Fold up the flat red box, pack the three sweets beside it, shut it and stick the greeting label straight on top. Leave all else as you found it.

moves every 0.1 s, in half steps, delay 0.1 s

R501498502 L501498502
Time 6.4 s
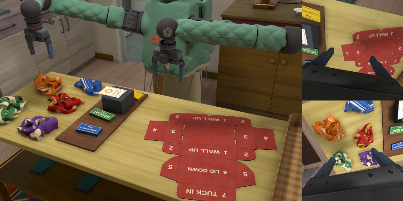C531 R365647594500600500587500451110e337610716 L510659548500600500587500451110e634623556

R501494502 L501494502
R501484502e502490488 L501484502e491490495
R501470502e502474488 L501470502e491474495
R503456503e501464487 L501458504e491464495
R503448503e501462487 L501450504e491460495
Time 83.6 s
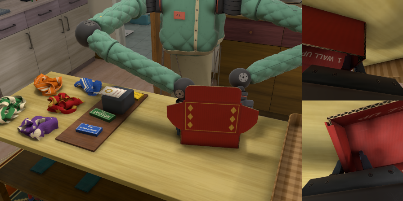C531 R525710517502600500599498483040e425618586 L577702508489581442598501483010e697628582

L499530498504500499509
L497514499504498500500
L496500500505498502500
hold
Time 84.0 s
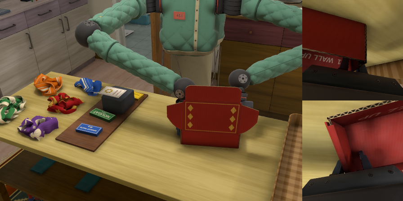C531 R525710517502600500599498483040e425618586 L576704508489582443599501483019e697629581

L501494502
L501508504
L501516504499500498492
L503514501
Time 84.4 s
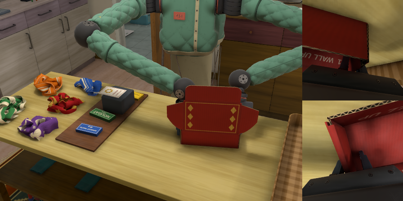C531 R525710517502600500599498483040e424618586 L576704507489582444599502483019e697629581

L504508500500500496500
L504506500500500496494
L503506501499500498500
hold
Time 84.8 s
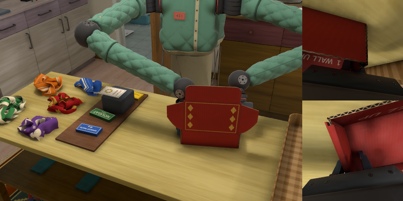C531 R525710517502600500599498483040e424618586 L577705507490582444599500483012e697629581

L501506502500500500496
L501506502500500500496
hold
hold
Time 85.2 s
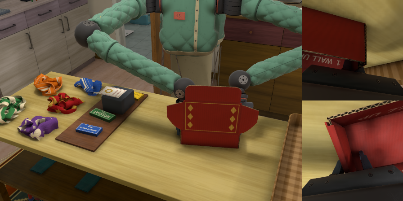C531 R525710517502600500599498483040e424618586 L577705507490582444599500483009e697629581

L499514503
L499522503
L501532502
L501540502
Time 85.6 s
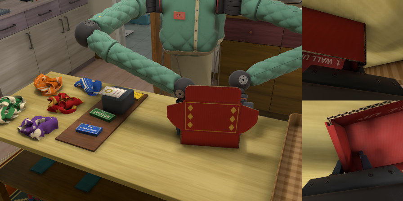C531 R525710517502600500599498483040e425618586 L577705507490582444599500483009e697629581

hold
hold
hold
L499542503
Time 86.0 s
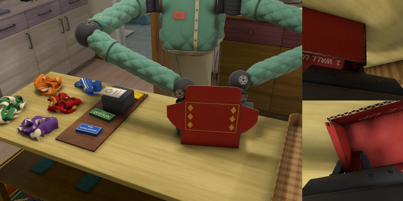C531 R525710517502600500599498483040e425618586 L577705507490582444599500483008e697629581

L499544503
L499548503
hold
hold
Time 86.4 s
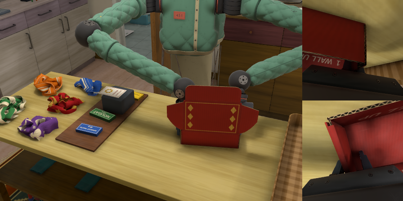C531 R525710517502600500599498483040e425618586 L577705507490582444599500483009e697629581

hold
hold
hold
hold
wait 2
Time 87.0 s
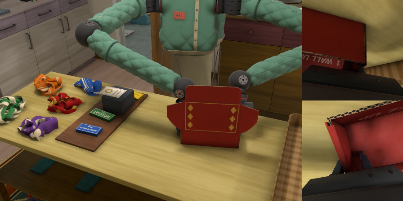C531 R525710517502600500599498483040e425618586 L577705507490582444599500483008e697629581

hold
hold
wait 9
L499528503
L496512501500500500505e493502494
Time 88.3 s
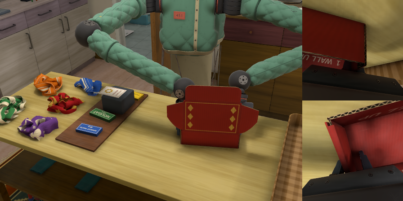C531 R525710517502600500599498483040e425618586 L577705507490582444599500483009e697629581

L496508501e493500494
L496510501
hold
L498506501497500499497
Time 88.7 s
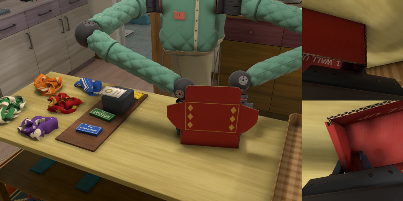C531 R525710517502600500599498483040e425618586 L577705507490583444599500483014e697629581

hold
hold
L498506501497498499497
hold
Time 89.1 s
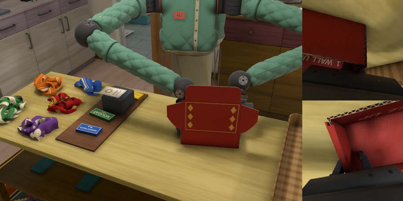C531 R525710517502600500599498483040e425618586 L577705507490583444599500483009e697629581

hold
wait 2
L498514501498500501496
L498524501
L498532501
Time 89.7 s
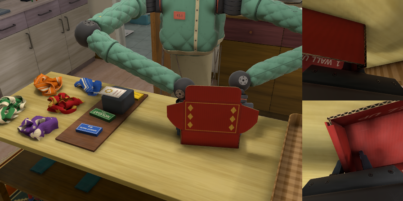C531 R525710517502600500599498483040e425618586 L577705507490583444599500483009e697629581

L498540501497500499509
L498546501
L498548501
L498548501498500501509
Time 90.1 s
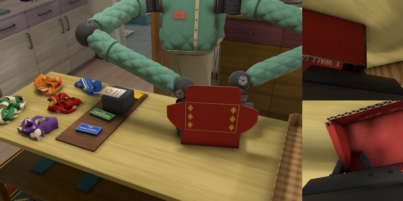C531 R525710517502600500599498483040e425618586 L577706508491583445599499483010e696629581

hold
hold
hold
L497528497490500502510
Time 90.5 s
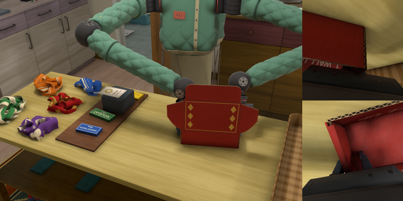C531 R525710517502600500599498483040e425618586 L577707508491584447599500483010e696629580

L497516497492500501514
L497496497496498500500
L497476497504498499500
L494456496514500499500
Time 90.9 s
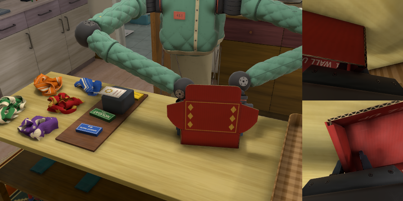C531 R525710517502600500599498483040e425618586 L577706508491586449599500483024e696629580

L496440500527500498500
L499440503532500500500e484460483
L499440503535502501500
L502444499536502505500
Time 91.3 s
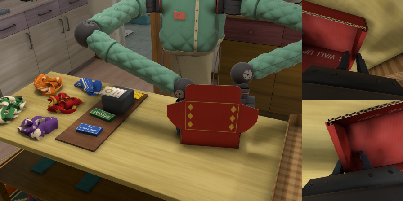C531 R525710517502600500599498483040e424618586 L577695507492594467599503483024e694622578

L505448496535502507491
L525452481530500516500
L546456469526498522492
L561464458524494527500
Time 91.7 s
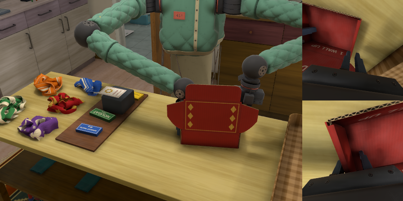C531 R525710517502600500599498483040e424617586 L580684504483598491598515484006e694617578

L562466451522494528495
L552468441520492524500
L532472434516490519500
L506480429512486514500e463504465
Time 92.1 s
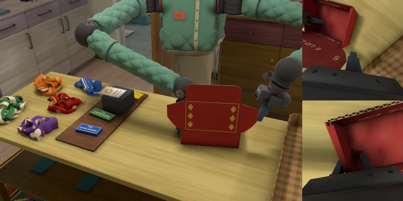C531 R525710517502600500599498483040e424617586 L592677493466594505594535493000e699619582

L490488433507486508500
L487490458503492503500
hold
hold
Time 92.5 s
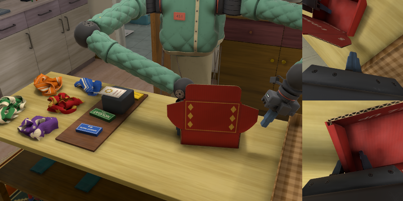C531 R525710517502600500599498483040e424618586 L591675481460591507592540502000e693619577

L499500503
L493500503
L471498514
L454498529497498499500
